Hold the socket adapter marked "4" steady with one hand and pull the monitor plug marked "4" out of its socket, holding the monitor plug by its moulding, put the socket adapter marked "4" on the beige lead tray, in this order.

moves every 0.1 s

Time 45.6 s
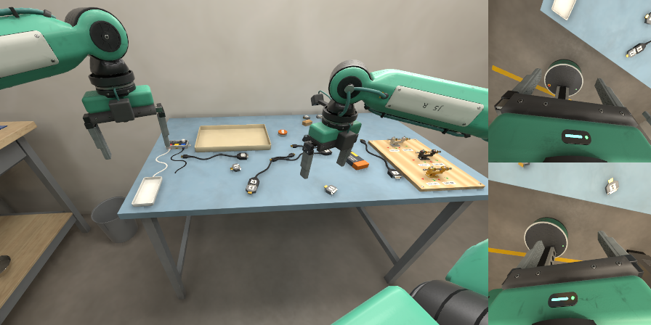C537 R552585347499600499591501542110e636543309 L443565340500600499591500541110e383522269

R500499499 L499499498
B502497500
R499499498 B509490500
B517481500
L502501503 B525473501
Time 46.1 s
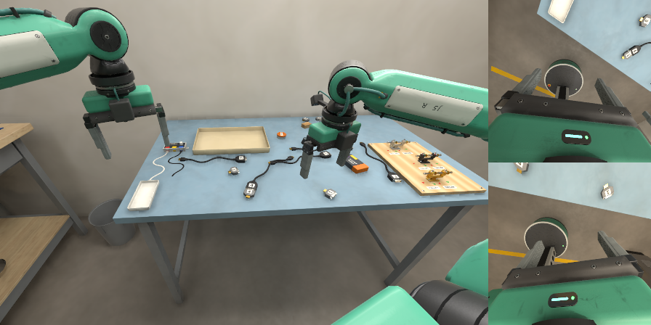C537 R552585348500600500591501542110e637543311 L443565340500600500591500541110e384522271

B532465501
B538459500
R501499499 B541455500
B542454501
B541455501
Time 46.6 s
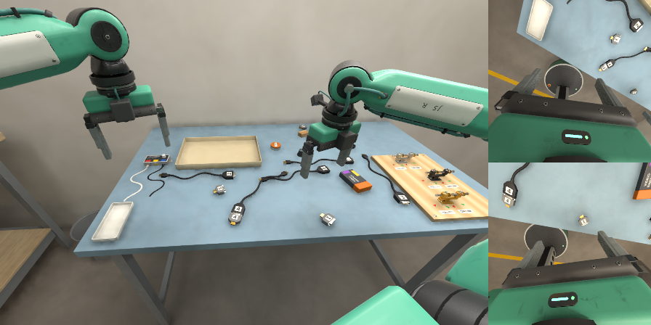C537 R552585347499600499591501542110e634543306 L443565340500600499591501541110e382522266

B539457501
B535461501
B530467500
B523475500
B515485500
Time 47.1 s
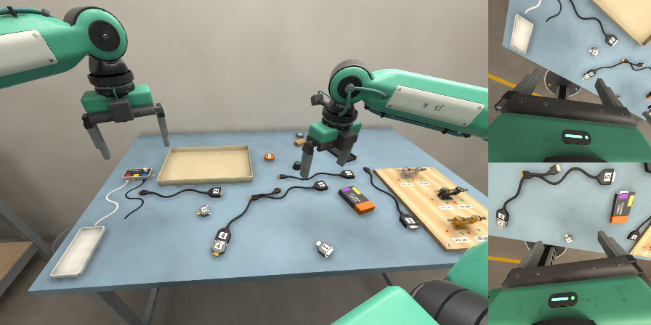C537 R552585347499600499591501542110e635543306 L443565339500600499591501541110e382521267

B506494500
hold
hold
hold
hold
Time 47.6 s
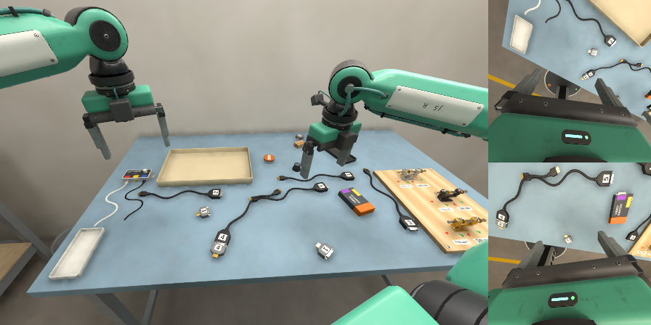C537 R552585347499600499591501542110e636543309 L443565340500600499591501541110e383522270

hold
hold
hold
hold
hold
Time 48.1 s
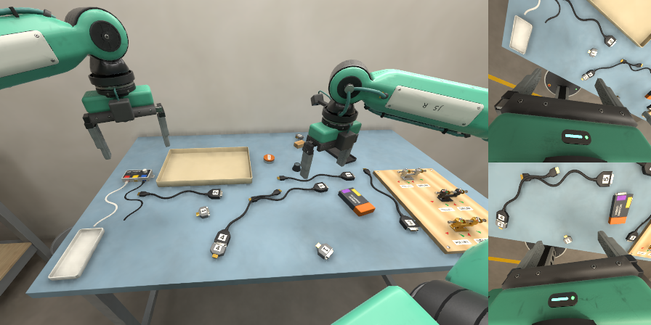C537 R552585347499600499591501542110e636543309 L443565340500600499591501541110e383522269

R493502498499502499460 L503505496501502501460
R484506495497505499460 L508511493503505501460
R472510492494509498462 L514520488506508502460
R462514490492512497500 L520528484509512503477
R456516489490514497500e461481533 L524534482510514503500
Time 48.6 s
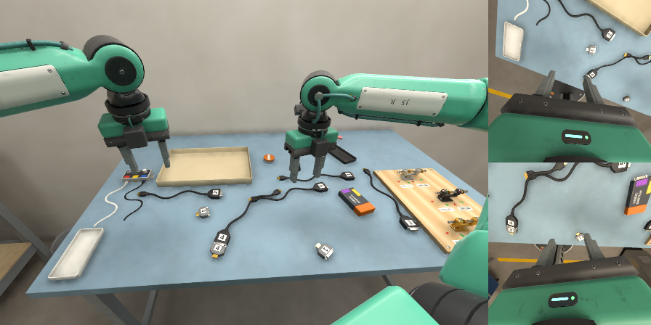C537 R541590345502600491596501530057e627535317 L449574335497600508596501530057e381524269

R453517488489515497500 L527536481511515502500
R453518488489515498500 L528536481511515501500e499509504
R453518488490516499500 L528535480511515501500
R452517487489516500500 L529536480511515501500
R451518487489515501500e459500523 L529536480511515500500
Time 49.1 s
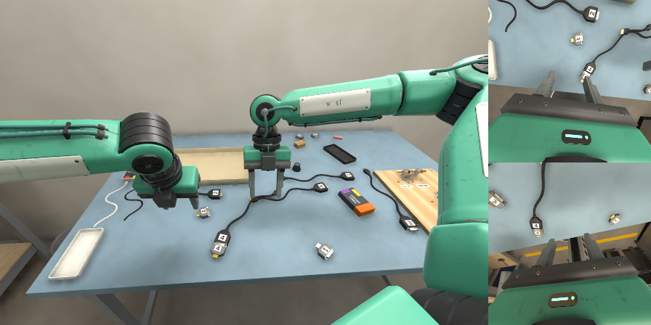C537 R513601338500594467600499498057e604529333 L467596324500595531600501499057e381529272

R453522489490514502500e461504521 L529537481511515499500
R456525489490514502500e463511520 L527538481511514498500
R459529491491513502500e469515518 L525538483510513498500
R465532492493511502500e472519516 L522536484508512498500
R474526494495508502500e480517512 L516527488506508498500
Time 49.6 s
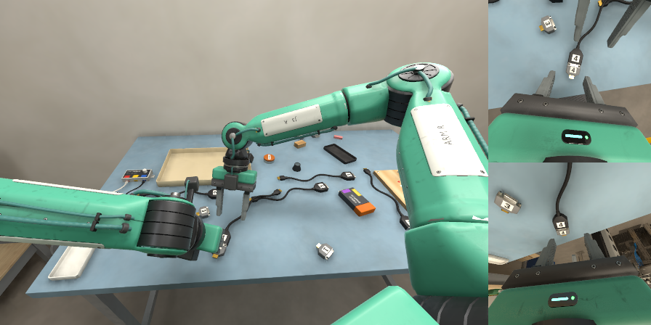C537 R491617333489588453597499475057e585534343 L481617315512588546597500474057e385541279

R483516496497506502500e488512507 L510517492504505499500
R492507497e494506503 L505508495
R498501498500501501500
hold
R500499500
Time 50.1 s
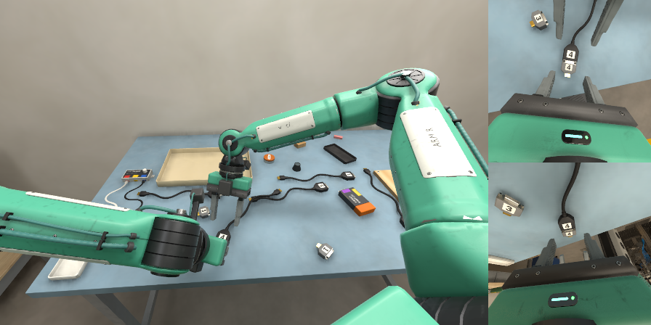C537 R488620333486587452596500471057e582537345 L483620314514587548596500472057e386544281

hold
hold
hold
R500498498 L499499498
hold
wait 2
